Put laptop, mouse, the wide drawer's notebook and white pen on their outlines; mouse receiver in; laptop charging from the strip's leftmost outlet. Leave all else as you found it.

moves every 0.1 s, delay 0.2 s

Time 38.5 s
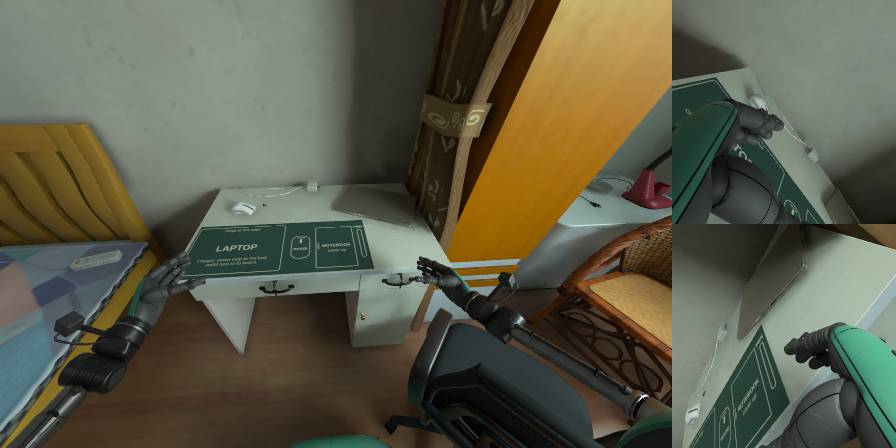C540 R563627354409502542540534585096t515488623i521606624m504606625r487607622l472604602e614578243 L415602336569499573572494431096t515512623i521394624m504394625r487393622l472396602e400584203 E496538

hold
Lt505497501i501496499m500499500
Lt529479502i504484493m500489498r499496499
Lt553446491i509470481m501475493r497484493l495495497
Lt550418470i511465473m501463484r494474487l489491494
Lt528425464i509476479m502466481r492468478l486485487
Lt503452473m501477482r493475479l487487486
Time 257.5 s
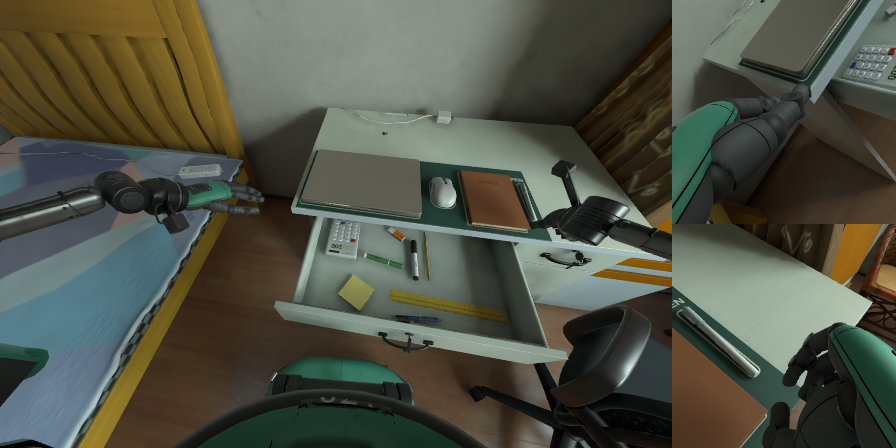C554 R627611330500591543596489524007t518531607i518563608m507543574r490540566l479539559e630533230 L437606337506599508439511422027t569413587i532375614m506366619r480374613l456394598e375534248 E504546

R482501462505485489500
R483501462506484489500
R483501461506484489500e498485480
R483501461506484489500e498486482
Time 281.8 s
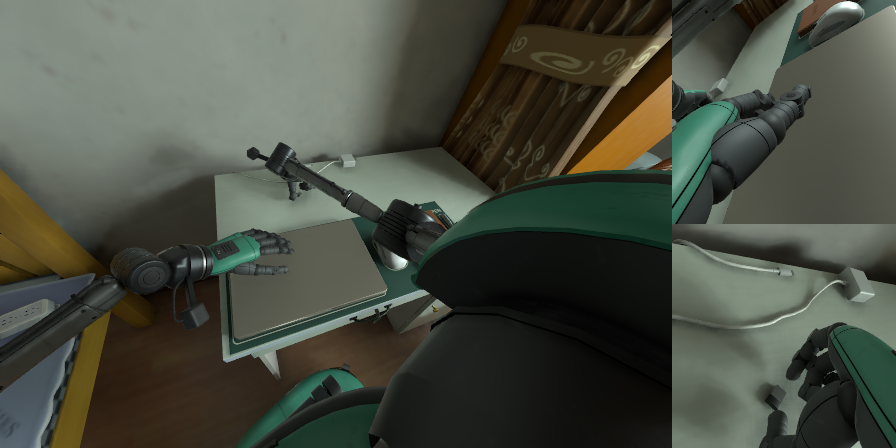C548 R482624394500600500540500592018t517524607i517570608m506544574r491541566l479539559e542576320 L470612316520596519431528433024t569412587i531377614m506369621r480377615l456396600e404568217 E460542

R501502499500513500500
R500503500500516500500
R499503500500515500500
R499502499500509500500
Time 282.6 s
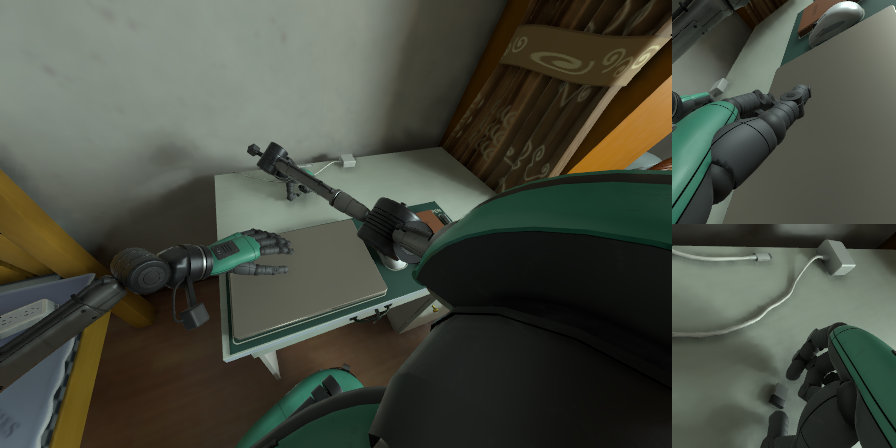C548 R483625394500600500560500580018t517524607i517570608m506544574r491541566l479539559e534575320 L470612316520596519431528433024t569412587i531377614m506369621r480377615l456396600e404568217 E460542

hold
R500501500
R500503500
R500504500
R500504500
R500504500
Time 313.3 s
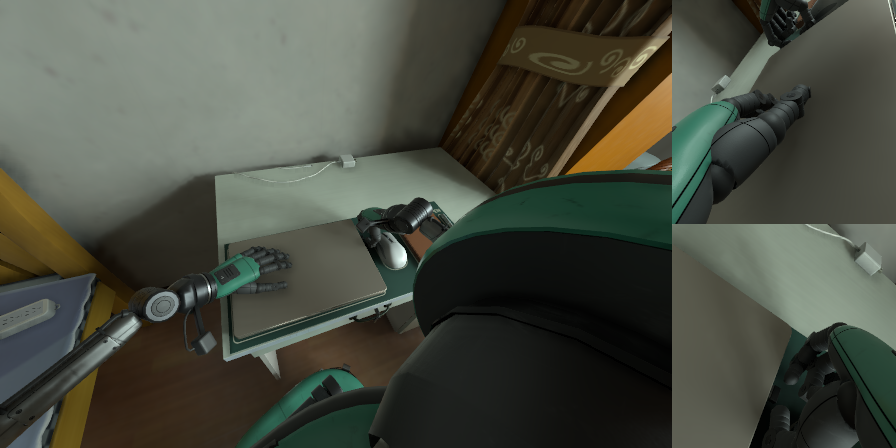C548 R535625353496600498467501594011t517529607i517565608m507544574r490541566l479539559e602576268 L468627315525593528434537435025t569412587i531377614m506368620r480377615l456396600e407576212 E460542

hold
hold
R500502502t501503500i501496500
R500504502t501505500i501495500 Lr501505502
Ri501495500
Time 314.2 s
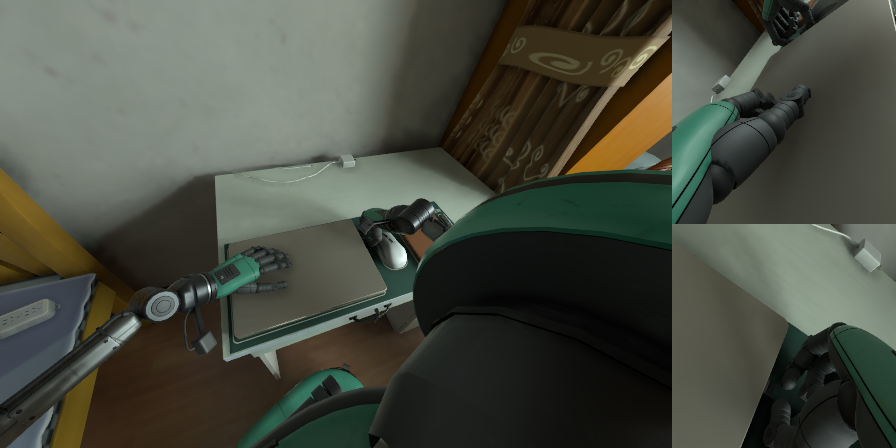C548 R536625354496600498467501594002t518534607i518558608m507544574r490541566l479539559e602576268 L468627315525593528434537434025t569412587i531378614m506368620r480377615l456396600e407576212 E460542

Rt500503500i501495499
Rt500503500
Rt500504500 Lm500533512r500504503
Ri500499500 Li499506504
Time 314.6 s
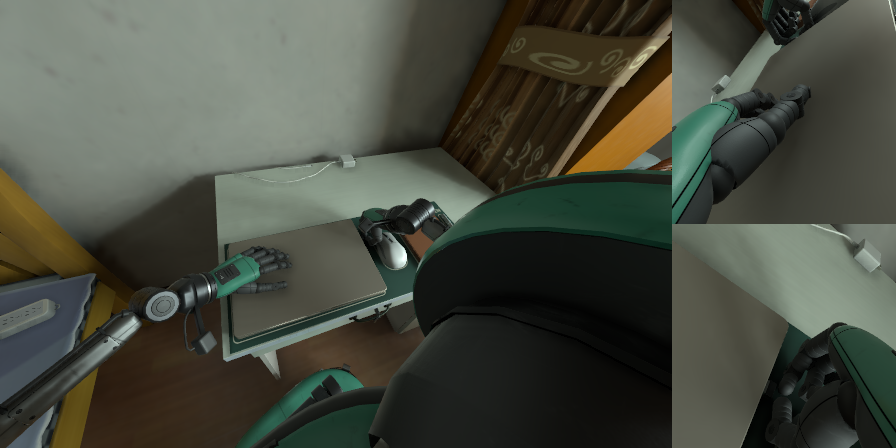C548 R536625354496600498467501594000t518537607i519552608m507544574r490541566l479539559e602576268 L468627315525593528434537434025t569412587i531378614m506368620r480377615l456396600e407576212 E460542

Rt500504500
Rt500505499
R498501501t500503498i500497498
R497501501t500503498i500496498m500500497r500500497l500500497
R496501501t500501498
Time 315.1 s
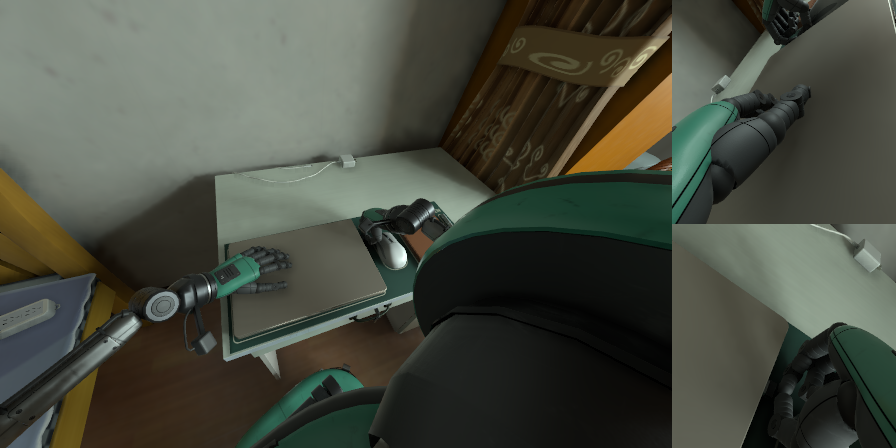C548 R536625354496600498467501594000t518541607i519552608m507544574r490541566l479539559e602576268 L468627315525593528434537435025t569412587i531377614m505368620r480377616l456396600e407576212 E460542

R496501501m500500497r500500497 Li500507503
R496502500t501504498i501496498m500500497r500500498l500501498
R495502499t501508496i501493496m500500497r500501498 Lr500504502
R494501499t502512493i502489493m500500497r500500497l500500498
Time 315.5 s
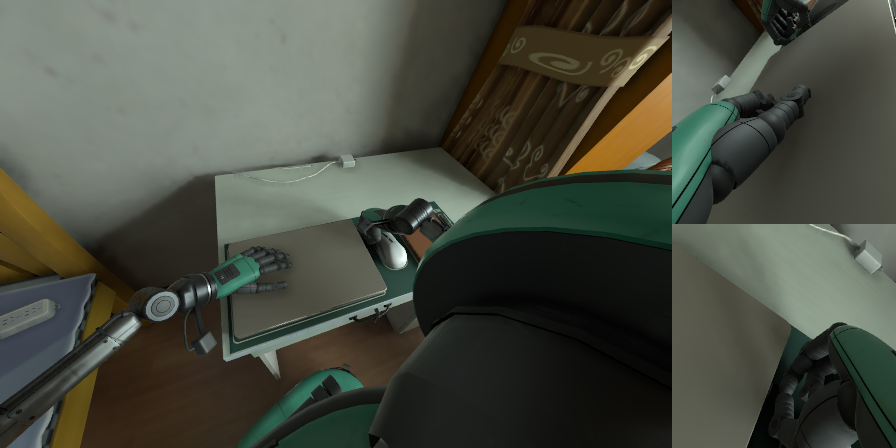C548 R535625353496600498467501594000t517540606i519551608m507544571r490541563l479539557e601577268 L468627315525593528434537435025t569412587i531378614m505368620r480377616l456396600e407576212 E460542

R493501499m500500497r500500497l500501498
Rm500500497r500500497l500501498
Rm500500497r499501497l500501498
Rm500500497l500501498
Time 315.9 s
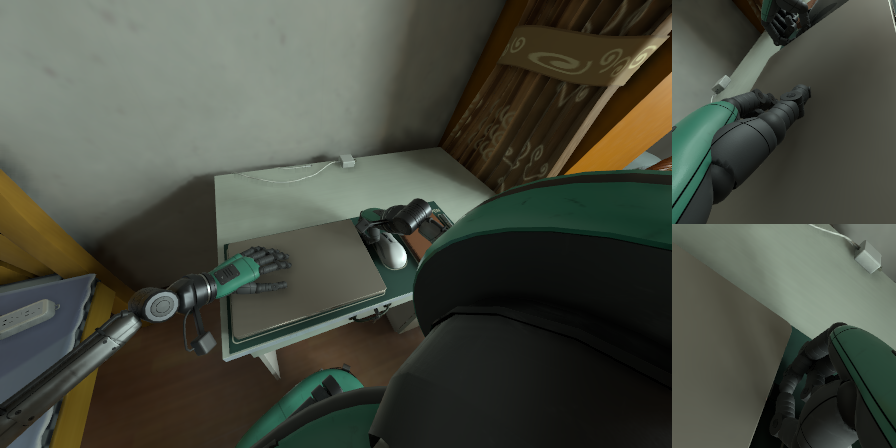C548 R534625353496600498468501595000t517541606i520551607m507544567r490541559l479541554e601577268 L468627315525593528434537434024t569412587i531378614m505368620r480377616l456396600e407576212 E460542

Rm500501498l500501498 Lr501504501
Rr500501499
R494501499m500501499
Rr500501499
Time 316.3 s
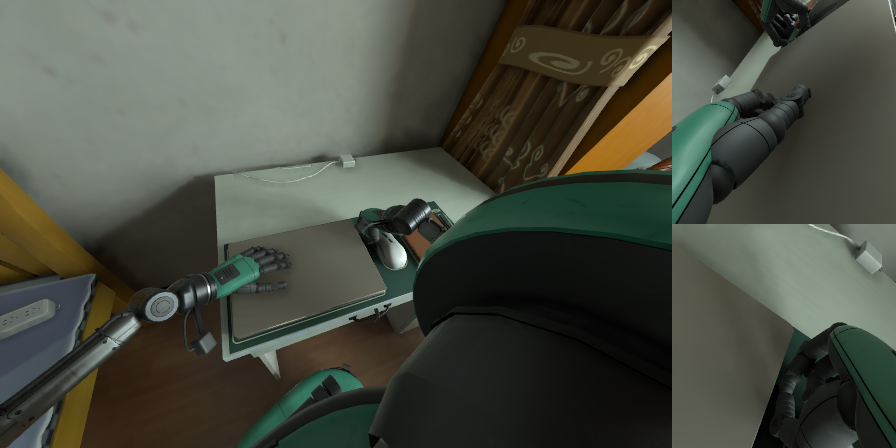C548 R534625353496600498468501595000t517541606i520551607m507545563r490542557l478542552e601577268 L468627315525593528434538434024t569412587i531378614m505368620r480377615l456396600e407576212 E460542

R494501499r500501499
Lr500503502
hold
R495501499 Li500506503
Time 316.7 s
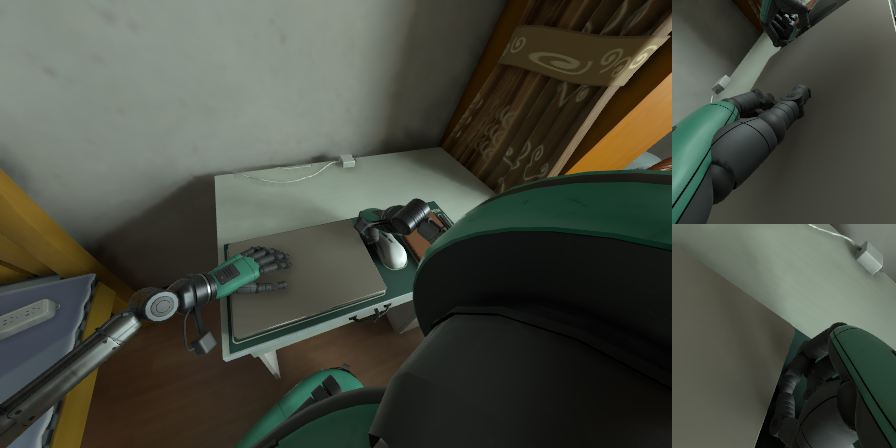C548 R534625353496600498468501595000t517541606i520551607m507545563r490543556l478542551e600577268 L468627315525593528434537434024t569412587i531378614m505368620r480377615l456396600e407576212 E460542

hold
R494501499
R492501498 Lr501503503
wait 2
Li500505504
Lm501532512r500503502
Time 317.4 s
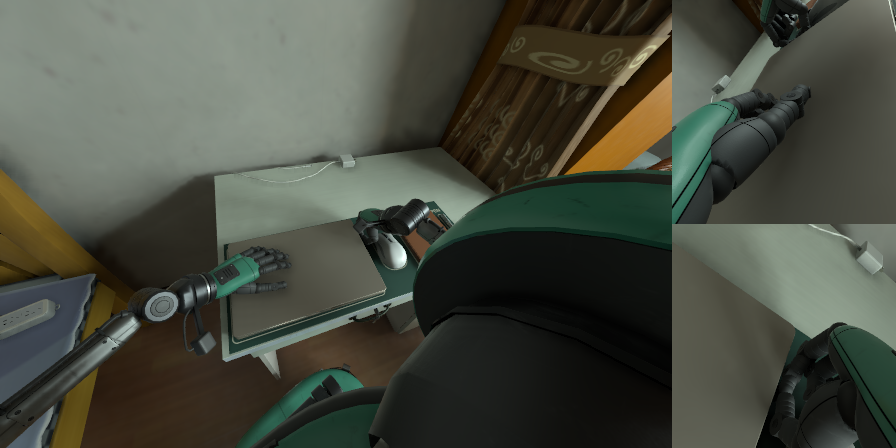C548 R533625353496600498468501595000t517541606i520551607m507545563r490543556l478542551e600577268 L468627315525593528434537434024t569412587i531378614m505368620r480377616l456396600e407576212 E460542

hold
Li500506503
R493501499 Lr500504501
R496501500
R500501501
R503501502 Li500506503
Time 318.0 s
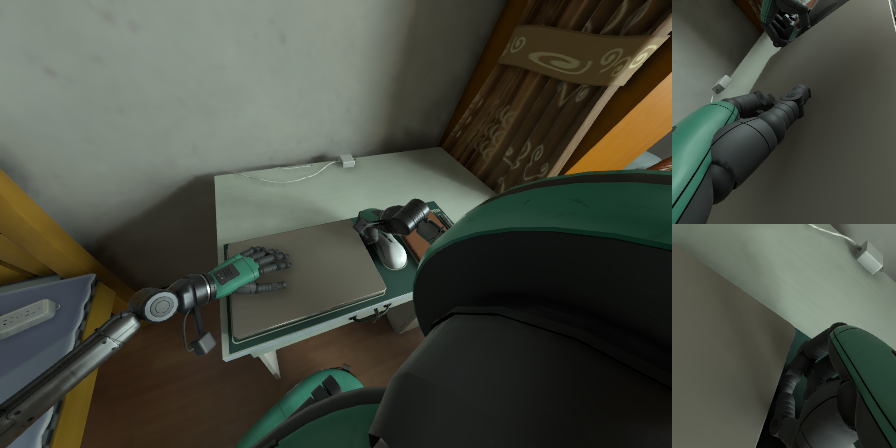C548 R533625353496600498468501595000t517541606i520551607m507545563r490543556l478542551e600577268 L468627315525593528435538434025t569412587i531377614m506368620r480377615l456396600e407576212 E460542

R505500503
R507497504t502512493 L498522496
R507493504 Li499507503
R506485504
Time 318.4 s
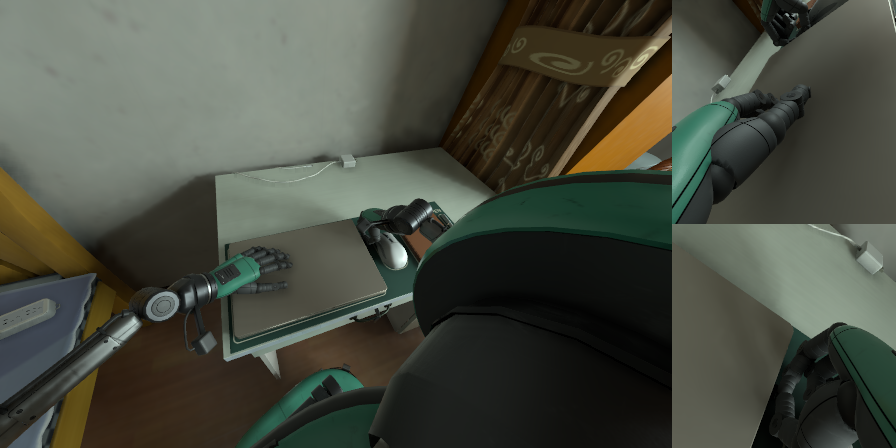C548 R536625353496600498467501594000t517541606i520550607m507545563r490543556l478542551e602576268 L469627315525593528434537435025t569412587i531377614m506367619r480376615l456396600e407576212 E460542

R504481504 Li499507503
R502486503
R501495502 Lm500533512
Rt502510494i501491494m500500499r500501499l500500499 Lr500504503
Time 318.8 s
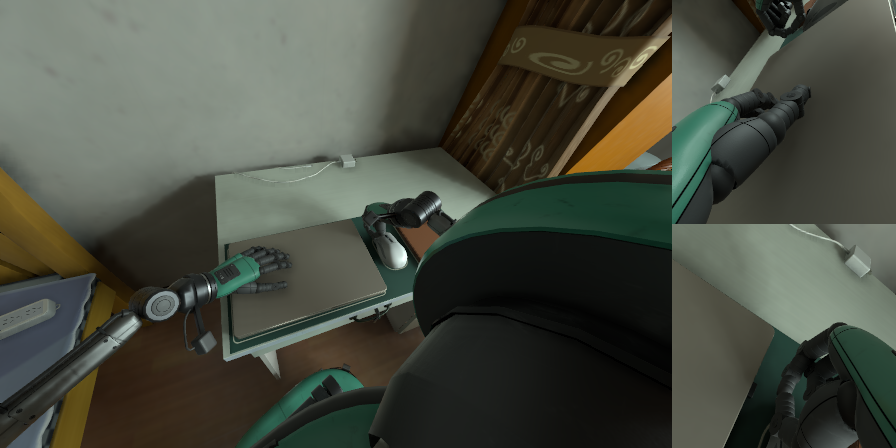C548 R538618354496600498467501594000t517541606i520550607m507545563r490543556l478542551e603574268 L468627315525593528434537434025t569412587i531377614m506367619r480377615l456396600e407576212 E460542

Rt501504497i500496497m500501497r500501498l500501498
R500501502t501501499i500500499m500500499r500501499l500500499 L499520496
R500494502m500499503r500499502l501499502 L499511496m500533512
R499487502t501501499m500498505r500498504l501498503 L498498496i500507504
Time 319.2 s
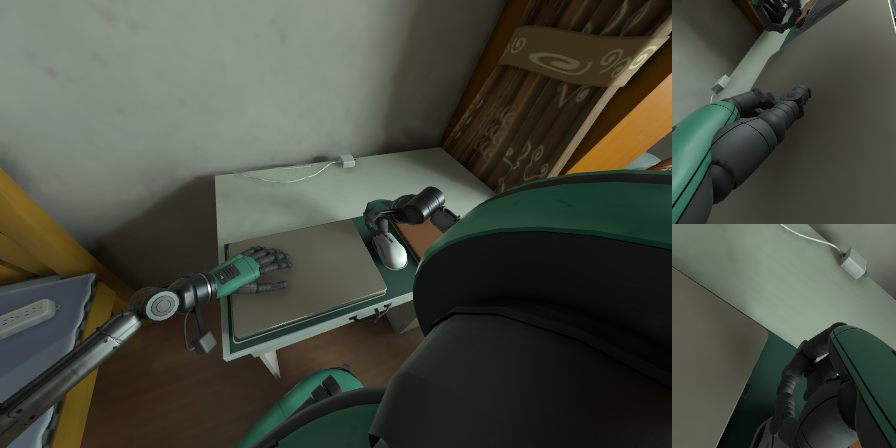C548 R538618354496600498467501594000t517540606i519550607m507546561r490544555l478543550e603574268 L468627315525593528434537434025t569412587i531378614m506368620r480376615l456396600e407576212 E460542

R499481502t500501499m500499505r500498504l501498504 L498484497
R500478501r500499503 L497472498i500502501m502529510r501501500
R499477500m500500502 L498468498i500495498m501518505r500497498
R500481499 L499469500i500494497m501496499
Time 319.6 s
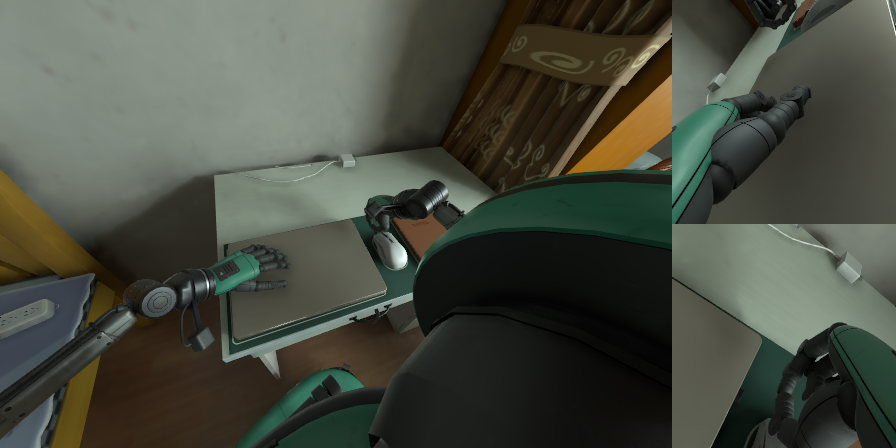C548 R538612354496600498467501594000t517540606i520552607m507544566r490542559l479540553e604573269 L469621313522595523433532433011t569412587i531384617m505388629r480380618l456396600e405572213 E460542

R500489500m500500501r500500501 L500481500i500495497m500476492e494489505
Lm499473490
Rl500500501 Lm499480492
L500500500
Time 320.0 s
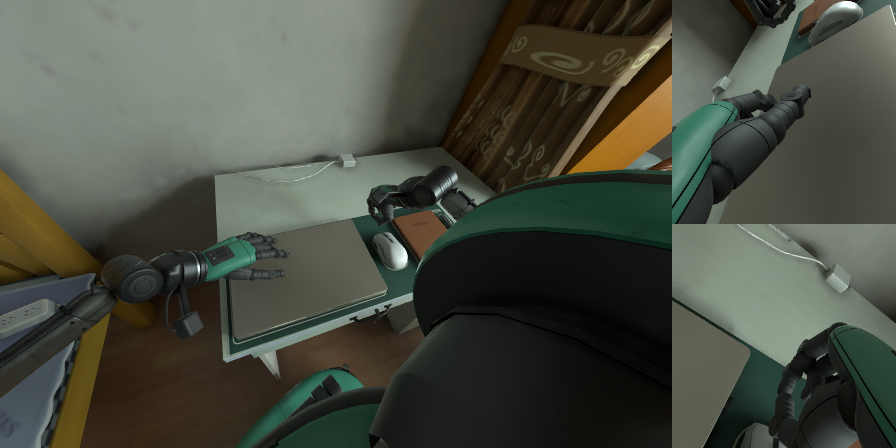C548 R538605354496600498467501594000t517540606i520552607m507544567r490541560l479540554e604572270 L468611313520596520432528432017t569412587i531378614m506383627r480377616l456396600e402568215 E460542

Lm500497498
hold
R500500499 L500501500
R500500498
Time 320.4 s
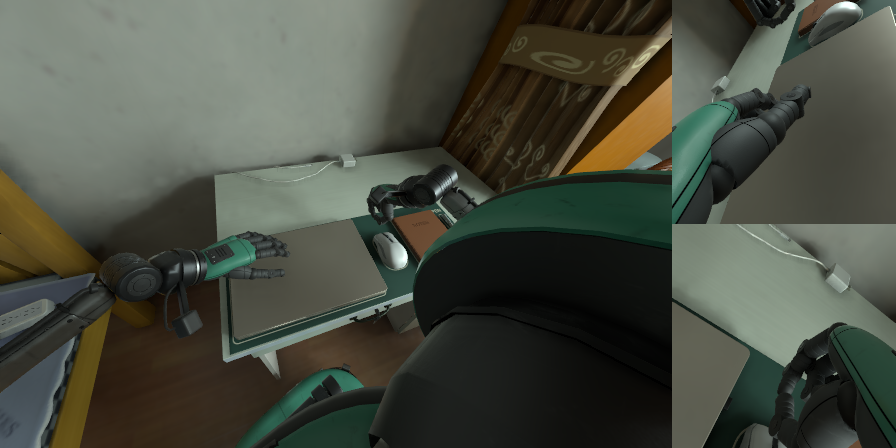C548 R538605354496600497467501594000t517540606i520552607m507544568r490542560l478540555e604572270 L468611313520596520432528432024t569412587i531378614m506370621r480377616l456396600e402568215 E460542

hold
hold
hold
Lt501503502i499500501m500501501
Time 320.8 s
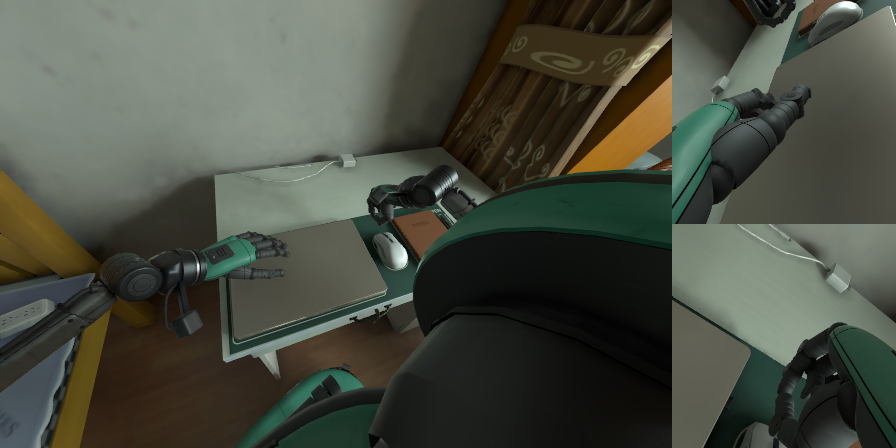C548 R538605353496600497467501594000t517540606i520552607m507544568r490542561l478540555e604572270 L468611313520596520432528432024t569412587i531378614m506369620r480377616l456396600e402568215 E460542

Lt506521513i495504504m499522507r501508503l500502501
Lt495553531i489510507m499560500r505544505l505517505
Lt464581536i487515508m500578472r509577480l517553495
Rt500502499 Lt448574524i490513506m501560450r508569451l522561469
Lt456552507m502528458r506537450l514544458
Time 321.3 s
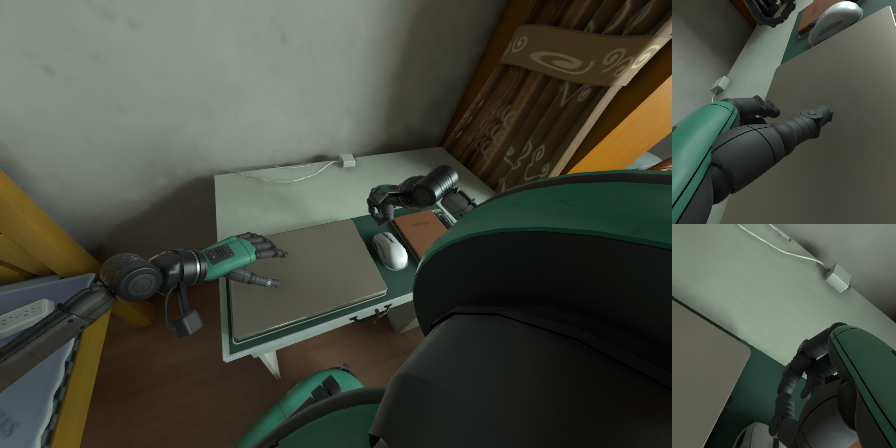C548 R538605353496600497467501594000t517540606i520552607m507544568r490542561l478540555e604572270 L468611313520596520432528432037t565460617i520387620m504429620r484424619l464418605e402568215 E460542

Lt478526497l508514466
Ri500498499 Lt488511497m500502493r500501492
Lm500500496r500499495l501499495
Ll501499498
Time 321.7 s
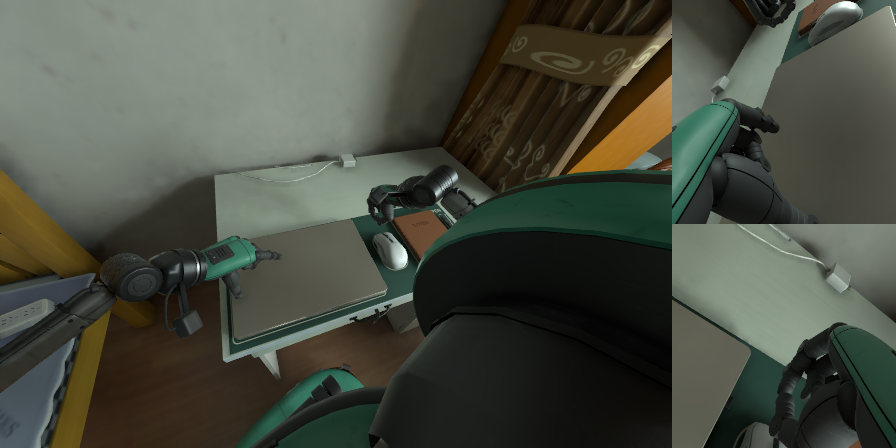C548 R538605353496600497467501594000t517540606i520552607m507544568r490542561l478540555e604572270 L468611313520596520432528432071t520512623i515394624m506457577r490461570l478462562e402568215 E460542

Lt498500500
hold
hold
R486499493501496500500e501497504 L481495493499492500500t500495501i500512502
R470498487501492501500e501497510 L462490486497484499500t500489501i500517499
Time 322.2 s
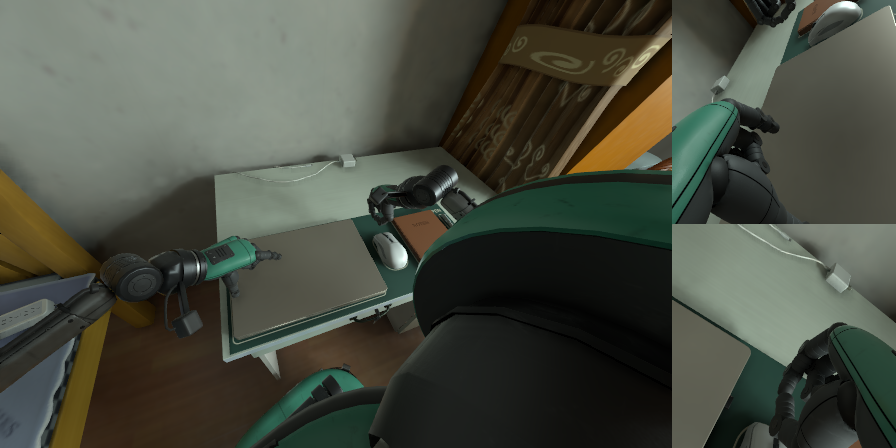C548 R538605353496600497467501594000t517540606i520551607m507544568r490542561l478540555e604572270 L468611313520596520432528432072t515512623i515394624m506456575r490460566l479461560e402568215 E460542

R462497484502489501500 L451487482497480499500t500489501i500516496
R461497485501489501500 L451488482497480499500t500489499i500512488
R461497488501489501500 L451488484496480500500t500490495i501512485
R461498490501489501500 L451489485496480500500t500488487i501511488
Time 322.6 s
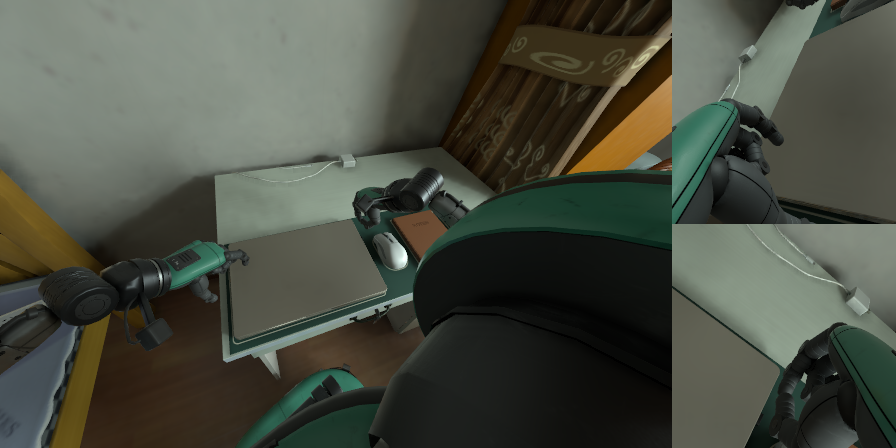C548 R525604348495600499455499589000t517540606i520551607m507544568r490542561l478540555e604572275 L451607307516597521451526417049t516500624i515415620m506456575r490460566l479461560e397564201 E460542

R461498490501489501500 L451491487496481500500t500488484i501510494
R461497488502489501500 L449492488497481500500t500490487i501509498
R462497486502489502500 L449493490497480499500t501489493i501505500
R463497484501489502500 L449493491497480499500t501490498i500505500
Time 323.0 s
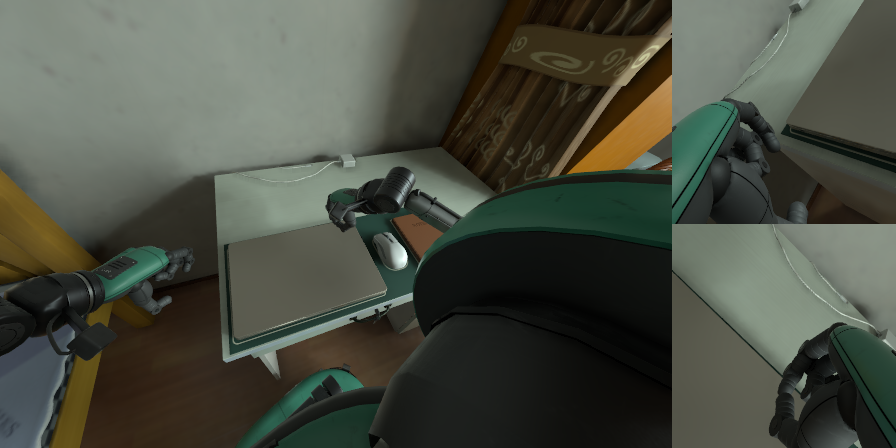C548 R508604343495600500441497581000t517540606i520551607m507544568r490542561l478540555e601572287 L430603301511597519477522405027t516484609i517429608m506456575r490460566l479461560e394559188 E460542

R463498483501489501500 L449494491496480500500t501489499i500505500
R464498482501489501500 L448494491496481500500t500495498i501508497m500500498r500500499l500500499
R465498479501489502500 L448493491496481500500t500504500i500502500m500500499r499500500
R466497478501489502500 L448493491497480500500t500501500r499500500
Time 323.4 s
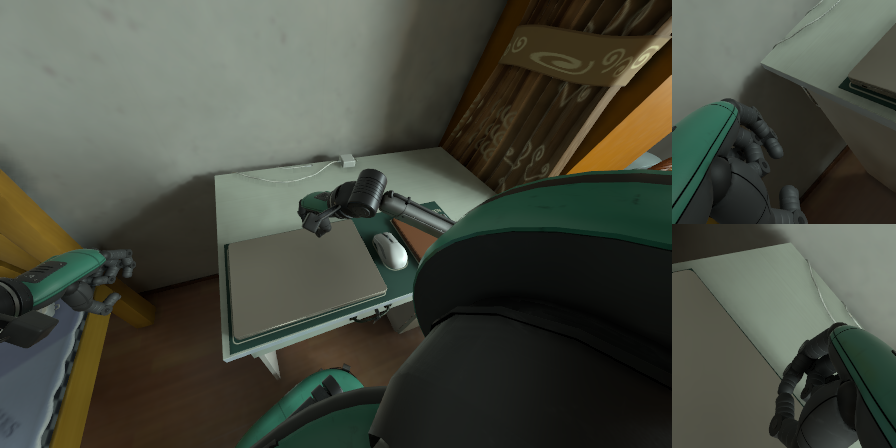C548 R493603336493600501429495571000t517540606i520551607m507544568r490542561l478540555e594573297 L408600297507598517505517402012t517472606i518435607m506457574r490460566l479461560e393554181 E460542

R465497479501489502500 L449493491497480500500t501499501m500500501r500500501e498490494
R464497481501489501500 L449494491496480500500e497490497
R463498483501489501500 L448493492496480500500t500495499i501505498r501500500
R463498484501489501500 L448493492497480500500t501484493i503516492m500500498r500500497l500500498
